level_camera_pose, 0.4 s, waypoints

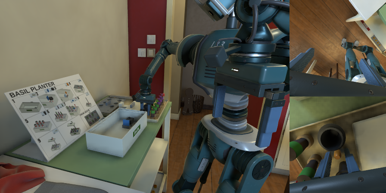R 7 424 1014, 0 100 0, -94 0 33, 31. L 182 154 315, 0 100 1, -25 -1 97, 110. Base. Camera 447, 0 30 95, 100 0 0
R502606503500600500406500533031 L545538329500600501475499597110 B500500500

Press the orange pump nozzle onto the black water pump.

R502606503500600500405500533000 L545539329500600500475500597110
